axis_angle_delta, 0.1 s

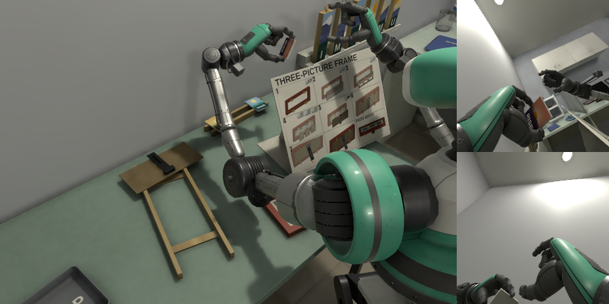R 615 52 356, 29 95 -7, 25 -1 97, 44, tips 15 6 124, 15 87 126, 6 43 74, -10 40 66, -21 39 59. L 647 164 281, 17 -88 -45, -22 41 -88, 32, tips 15 -15 125, 15 -78 125, 7 -45 62, -10 -43 56, -22 -42 51. Base. Camera -318 491 743, 75 -13 -64, -17 -99 0

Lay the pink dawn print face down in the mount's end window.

right position: 0.2 1.6 0.9; rotation: 0.66 -0.56 0.50 3.2; gripper: 4.4; thumb: 0.0 0.0 0.0; index: 0.0 0.0 0.0; middle: 0.0 0.0 0.0; ring: 0.0 -0.1 -0.1; little: 0.0 0.0 0.0
left position: -1.1 -2.3 4.1; rotation: -0.93 -0.12 -0.34 13.9; gripper: 1.7; thumb: 0.1 -1.2 -0.1; index: 0.0 1.1 -0.1; middle: 0.0 0.0 0.0; ring: 0.0 0.0 0.0; little: 0.1 0.1 0.1
base: 0.0 0.0 0.0
